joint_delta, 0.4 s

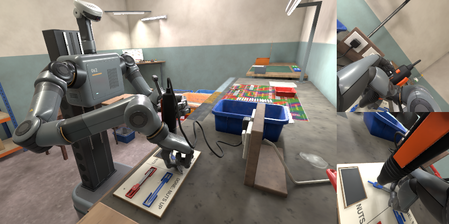R joints 32 51 -22 98 62 -70 -2, 644 -266 12, -1 -1 -100, 84 54 -2, 0, tips 17 34 108, 24 53 109, 6 45 63, -13 39 58. L joints 37 4 -46 89 -17 -22 133, 600 -227 185, 14 -99 1, -99 -14 -5, 37, tips 18 -20 124, 26 -74 125, 6 -74 124, -13 -37 60. Torso joints 501. Base. Camera 816 -664 370, -42 83 -37, 90 43 -5

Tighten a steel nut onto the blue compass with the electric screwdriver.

R499500500500500501500501t501508496i499492495m500500500r500501500 L500500500501500500500485t505464488i498518496m500517494r500500500
